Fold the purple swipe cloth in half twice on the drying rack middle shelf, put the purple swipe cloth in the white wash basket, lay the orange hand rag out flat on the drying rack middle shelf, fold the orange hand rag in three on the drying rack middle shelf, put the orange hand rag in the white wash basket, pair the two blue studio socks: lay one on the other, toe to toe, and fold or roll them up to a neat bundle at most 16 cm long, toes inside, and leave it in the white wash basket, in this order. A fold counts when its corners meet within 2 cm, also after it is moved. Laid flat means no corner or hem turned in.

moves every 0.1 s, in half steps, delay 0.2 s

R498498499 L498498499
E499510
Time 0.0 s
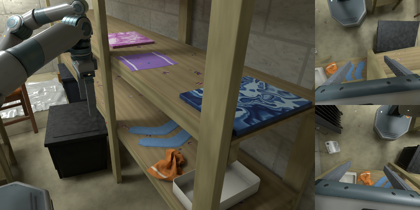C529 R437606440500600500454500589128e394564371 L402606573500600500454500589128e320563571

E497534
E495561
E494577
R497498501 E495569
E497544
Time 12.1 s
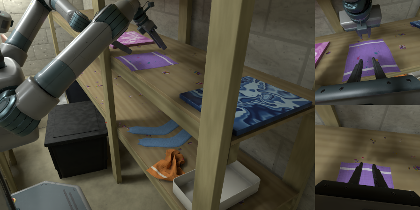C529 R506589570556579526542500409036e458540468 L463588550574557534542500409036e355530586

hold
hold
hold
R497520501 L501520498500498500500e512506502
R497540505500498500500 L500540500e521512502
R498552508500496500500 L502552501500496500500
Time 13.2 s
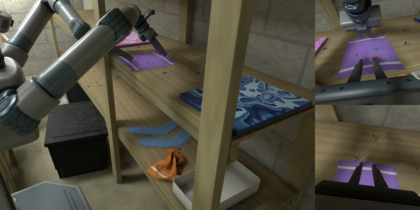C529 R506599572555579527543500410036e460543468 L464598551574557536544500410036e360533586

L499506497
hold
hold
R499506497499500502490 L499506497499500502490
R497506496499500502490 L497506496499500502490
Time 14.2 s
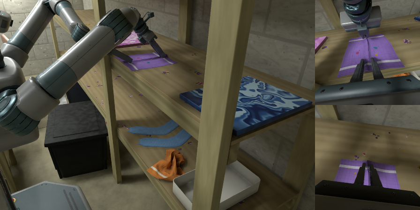C529 R506600571556578527543500410016e461544468 L463600551574556536544500410026e361534587

R498508499 L497508496499500502492
L497508496498500504492
L499508497498500504495
hold
L498508499
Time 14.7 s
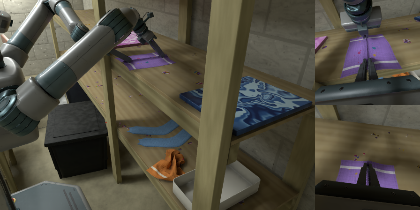C529 R505600571556578527543500410008e461543468 L463600551574556536544500410003e361534587

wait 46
R496480507509500509500 L498478504509500509500
R493450517519498515500 L497450510521500516500
R495420522529498517495 L497418514531500518500
R490404524535498518500 L494406512535498520500
R487400525539496520500e516492465 L492400516539494520500e492436428
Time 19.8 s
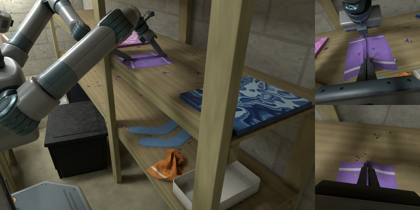C529 R505598573553579531543506410006e462543466 L463597552572558539544506410003e360531584

R488418523534494518500e516496470 L493420514534492518500e498448434
R494450512521494511500e510500480 L496452507
hold
L499496502
hold
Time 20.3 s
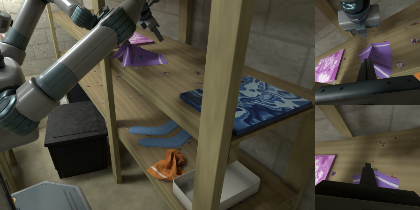C529 R503580577542575551543533416000e464541460 L462579555563555555544533416003e358519571

hold
hold
hold
R498498499
R497502496496500500509
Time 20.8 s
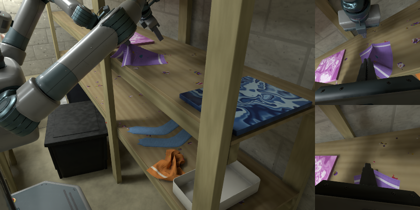C529 R503579578541575552544534417000e465541459 L462579555562555555544534417003e358519571

R496514491485502503500
R494526486472502506510
R492532485464502508500 L498498499
R493534483461502509508
R491536482460502508500
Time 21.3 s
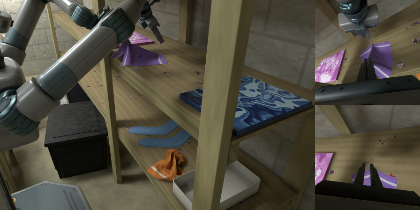C529 R503582576540581544543526413018e463542463 L462579555562555555544534417003e358519571

R492538480462502507505
R493538483468502506500
R494542486476502503500
R496548491
R499550493
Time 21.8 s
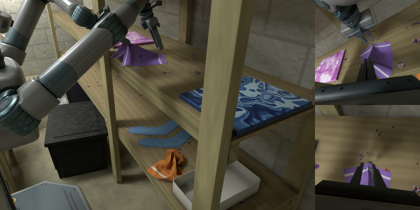C529 R502591573534592519541504409030e455548480 L462579555562555555544534417003e358519571

R500546496
R500538496
R499522497
R497508496500500500492
hold
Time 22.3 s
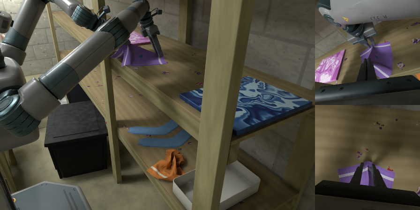C529 R501601573534593515540500408030e456552481 L462579555563555555544534417003e358519571

R496502498500500500490
R495502497500500500490
R496500495500500500492
R496500495
hold
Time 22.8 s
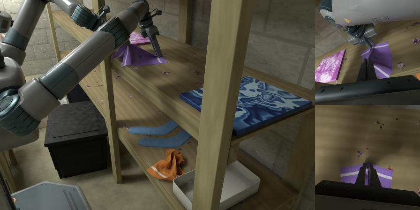C529 R501601573535593515540500408009e457552480 L462579555563555555544534417003e358519571

hold
R496500498500500500495
R496500498500500500495
hold
hold
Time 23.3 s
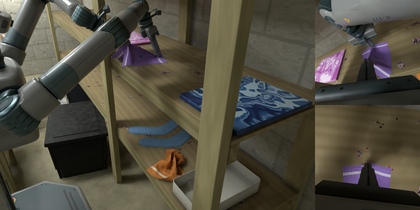C529 R501601572535593515540500408003e457551480 L462579555563555555544534417003e358519571

hold
hold
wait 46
R503472508513498500500 L498490499504498502500
R507442517529496501500 L497482501507496504500
R511416522540494501500 L496474503511496506500
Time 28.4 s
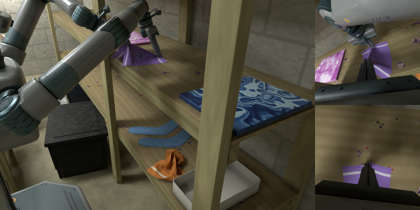C529 R501601572535593515540500408003e457551480 L462579555563555555544534417003e358519571

R510406521545494501500 L496470503513496505500
R503402524549496501500 L495466504515496506500
R500398527553498503500 L495462504519496507500
R493394526557498503500 L495456506520498510500
R492396523555498502500 L495456506520498510500
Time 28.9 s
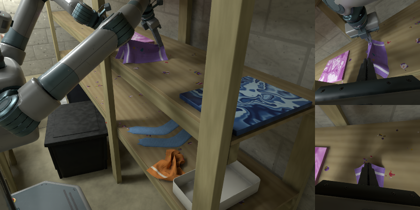C529 R502585577534585540543524413003e462545468 L462574556559553561545542421003e358516567

R493424514540498501500 L495468504
R494460508521498502500 L497484501507498504500
L497494501
hold
hold
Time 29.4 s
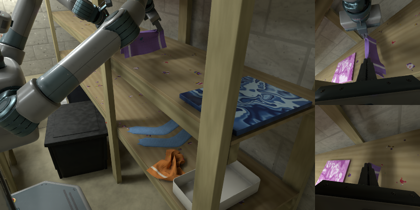C529 R502567582532567567543552427003e468542455 L461567557555549568543553427003e358513562

hold
hold
R497498496
L496498498
hold
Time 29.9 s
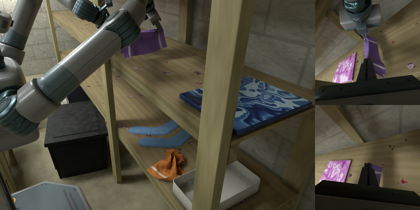C529 R501567582531567567543553427003e468542455 L461567558555549568543553427003e358513561

R496498498
hold
hold
hold
hold
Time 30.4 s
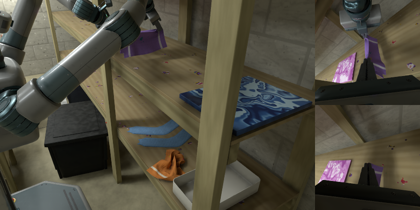C529 R501567582531567567543553427003e468542454 L461567557555549568543553427003e358513561

hold
hold
hold
hold
hold
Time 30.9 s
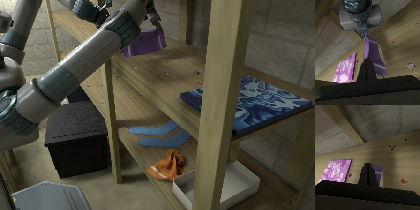C529 R501567582531567567543553427003e468542454 L461567558555549568543553427003e358513561

R504520488e508504488 L504514488
R510542476 L510528476
R518554464 L518540464
R522552457 L524540458e545508469
R526544455 L527538453e548508464
R525538452 L528534447e552510460
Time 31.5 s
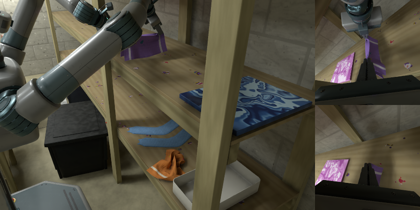C529 R503573579532567567543553427003e471543450 L462571555555549568543553427003e362514559

R526534450496500498500 L529536445496500498500e555514463
R526536450495500497500 L529540445495502497500e552516469
R524538454493500496500 L529544449493502496500
R523538456493500496500 L526544450494502495500
R522536457493500496500 L525542452494500495500
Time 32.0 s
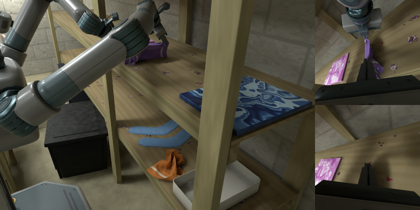C529 R509582568532567567544552426003e476546440 L469579543555549567544552427003e373516551

R521536459493500496500 L524540454493500496500
R520534461493500496500 L522538457493500496500
R519532463493500496500 L521540459493500496500
R519532463493500496500 L519538463
R516530465495500497509 L519536463495500497509
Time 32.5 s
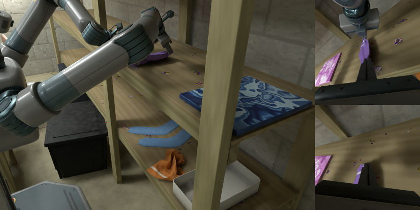C529 R515591559534570563545547424003e480549432 L475589533557551565545547424003e383520545

R513518471 L515524472
R510504476498500499511 L511508479496500498512
R507494481 L506496485
R507486481 L506488485
R510470476497500496500 L507474481497502496500e498494487
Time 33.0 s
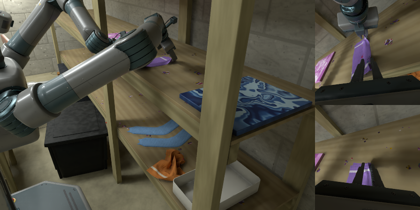C529 R519596552535571561546544423023e482551427 L480596526557552563546543423024e389524540

R513454471494500495500 L507458481494502495500
R508446472488492494500 L493446487489502494500
R496448478484482492500 L474444502485504494504
R482462486478468491500 L445448528480508494500
R467474494472454488500 L421456547476510494503
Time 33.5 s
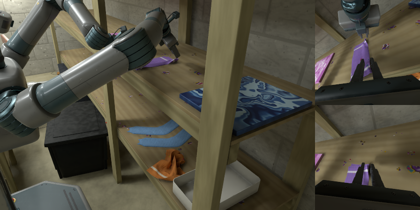C529 R522590546536572559548540422023e481549424 L481590522559553561546540421024e388522539

R457482500468444488500 L403460560472512492500e386486632
R452484502468440488500 L395464563471514494500e374498638
R453486500468440488500 L393464562471514494500e367512638
R454488498468440488500 L396464561471514494505e366528633
R454490501468440488500 L400466558471514494500e365542626
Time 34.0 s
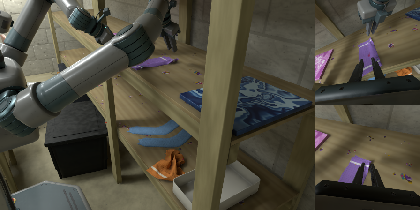C529 R516584545524581553575520436023e480548428 L465580531566559546541522412031e367518562

R454494506468440488508 L404470558473512495500e369552614
R453500507472438490500 L412472553479512498500e381552594
R452506509474436493517 L418476545488512501500e395548572
R454512510476436494500 L426478538496512500500e409544554
R455518513475436496508 L432482532500512500500
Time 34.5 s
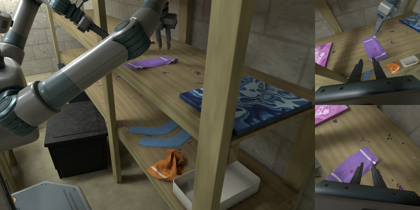C529 R506582546510591540597501474031e477547440 L444573544573564526532502405036e337526588

R454520515477436497500 L436482532500510500500
R453522516477434497508 L437484530500510500500
R454522515477434497500 L439484531499510502500
R457520514478438495500 L443484527499512502500
R470514509484458496500 L459488517
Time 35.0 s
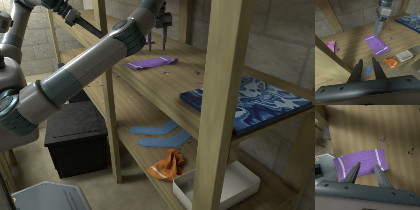C529 R496586549496597524597498524056e472550457 L429569553575564518524500403036e318535599

R485508503492478498500 L478494507
hold
hold
hold
hold
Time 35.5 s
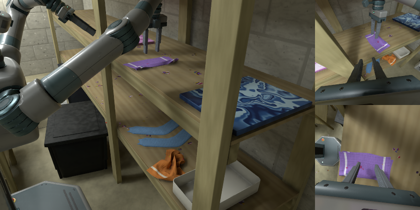C529 R490590551493599512586500551056e467552468 L421567557575564514518499402036e309542603

hold
R512498504506526497497
R524500510514550494500
R534502513518568491500
R535502516521572490497e514486460
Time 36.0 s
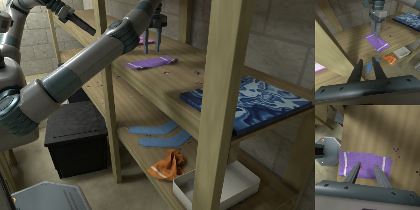C529 R491590552494599513588499548053e467552468 L421567557575564514518499402036e309542603

R535504518521572490500e508484468
R536502518521572490500
R536502518521572490500
R536502517521574490495
R536502517521574490500
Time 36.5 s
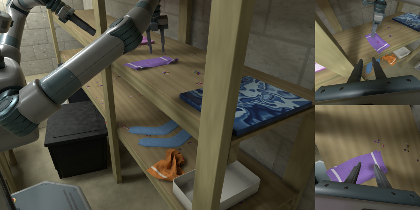C529 R499591556511596525599489496050e470548459 L421567557575564514518500402036e309542602

R534502518521574490500
R534502518521572490500
R534502518521572490496
R536502518521572490500
R536502518521574490500
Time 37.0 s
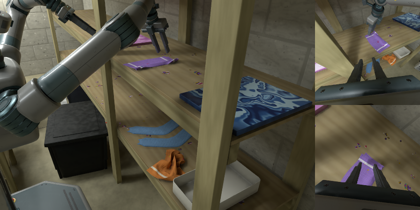C529 R507592560533590527581488442045e467545460 L421567557575564514518500402036e309542602

R536502518521574490500
R532500517519570490500
R522500509513548493500
R510498503506524497497
R504498497504506497497 L500498496
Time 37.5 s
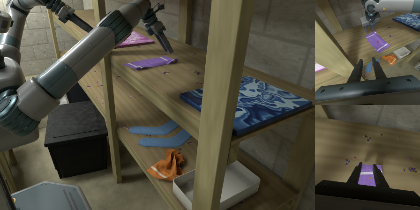C529 R515593565551584516537495407041e459545471 L421567557575564514518500402036e309542602

R500498496501500498500
hold
hold
hold
hold
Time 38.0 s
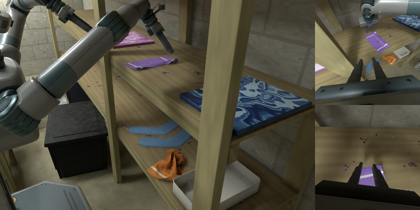C529 R516593566554583513527497404038e458546475 L421567556575564514518500402036e309541602

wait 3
R502498496
hold
hold
R500498496
L499498497
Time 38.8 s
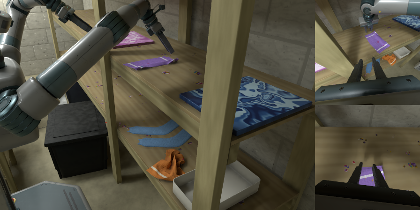C529 R516593566554583513527497404038e458546475 L421568557575564514518500402036e309542602

hold
R499500497
R500512496
R498526495
R498532495
R497530496
R499526497e503508504
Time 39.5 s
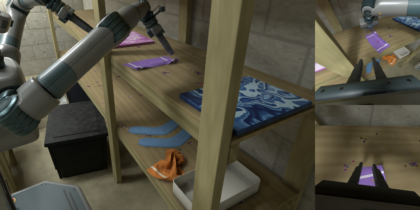C529 R516596565555583513527497404038e459547474 L421568557575564514518500402036e309542602

R499522497
R499514497
R499506497500500500505
R500502496500498500500
R501502494500494500505
